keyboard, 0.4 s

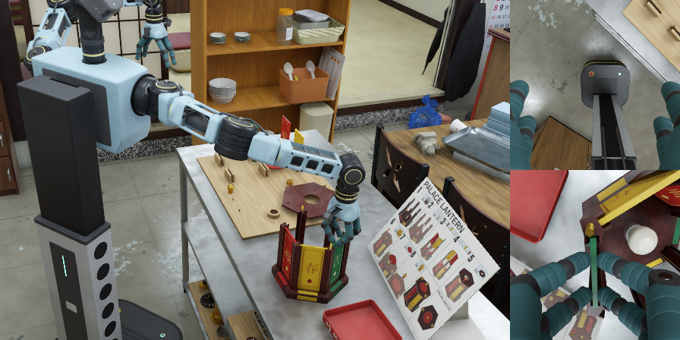R 277 933 1205, 0 100 0, -76 0 65, 4, tips 19 -11 129, 19 9 129, -19 10 129, -19 -10 129. L -322 684 1878, 0 100 0, 87 0 -49, 112, tips 19 66 131, 19 -66 131, -19 -66 131, -19 66 131. Base. Camera 1126, 2 52 86, 100 -5 0

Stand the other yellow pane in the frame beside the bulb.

R> a1 r38 s1 z6 thumb 0 -4 2 index 0 5 2 middle 0 4 2 ring 0 -5 2
